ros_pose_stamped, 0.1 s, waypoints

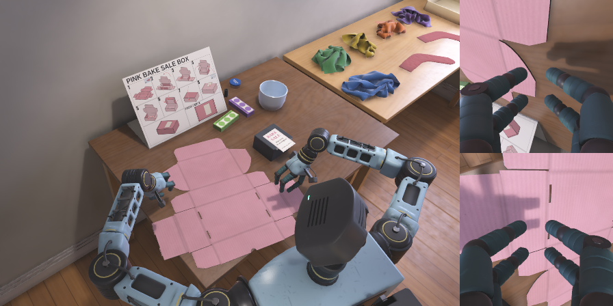R 458 -197 89, 0 42 -91, 1 91 42, 20, tips 19 -18 131, 19 18 131, -19 18 131, -19 -18 131. L 631 199 54, 36 -43 -83, -1 88 -47, 20, tips 19 18 131, 19 -18 131, -19 -18 131, -19 18 131. Base. Camera -149 364 1093, 60 -32 -73, -41 -91 7
right_pose: {position: {x: 0.4578, y: -0.1966, z: 0.0893}, orientation: {x: -0.005, y: -0.976, z: -0.217, w: 0.001}}
right_gripper: {position: 0.0196}
right_thumb: {thumb_x: 0.0186, thumb_y: -0.0183, thumb_z: 0.1311}
right_index: {index_x: 0.0186, index_y: 0.0176, index_z: 0.1312}
right_middle: {middle_x: -0.0186, middle_y: 0.0176, middle_z: 0.1312}
right_ring: {ring_x: -0.0186, ring_y: -0.0175, ring_z: 0.1312}
left_pose: {position: {x: 0.6315, y: 0.1992, z: 0.0545}, orientation: {x: -0.049, y: 0.955, z: -0.235, w: 0.176}}
left_gripper: {position: 0.0196}
left_thumb: {thumb_x: 0.0186, thumb_y: 0.0181, thumb_z: 0.1311}
left_index: {index_x: 0.0186, index_y: -0.0178, index_z: 0.1308}
left_middle: {middle_x: -0.0186, middle_y: -0.0178, middle_z: 0.1308}
left_ring: {ring_x: -0.0186, ring_y: 0.0179, ring_z: 0.1308}
base: {forward: 0.0000, left: 0.0000, turn_left: 0.000}

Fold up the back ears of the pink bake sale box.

right_pose: {position: {x: 0.4578, y: -0.1962, z: 0.0898}, orientation: {x: -0.005, y: -0.976, z: -0.216, w: 0.001}}
right_thumb: {thumb_x: 0.0186, thumb_y: -0.0179, thumb_z: 0.1312}
right_index: {index_x: 0.0186, index_y: 0.0177, index_z: 0.1314}
right_middle: {middle_x: -0.0186, middle_y: 0.0177, middle_z: 0.1314}
right_ring: {ring_x: -0.0186, ring_y: -0.0177, ring_z: 0.1314}
left_pose: {position: {x: 0.5793, y: 0.1887, z: 0.0729}, orientation: {x: 0.002, y: 0.976, z: -0.218, w: 0.009}}
left_gripper: {position: 0.0198}
left_thumb: {thumb_x: 0.0186, thumb_y: 0.0176, thumb_z: 0.1311}
left_index: {index_x: 0.0186, index_y: -0.0180, index_z: 0.1309}
left_middle: {middle_x: -0.0186, middle_y: -0.0180, middle_z: 0.1309}
left_ring: {ring_x: -0.0186, ring_y: 0.0180, ring_z: 0.1309}
base: {forward: 0.0000, left: -0.0001, turn_left: 0.000}
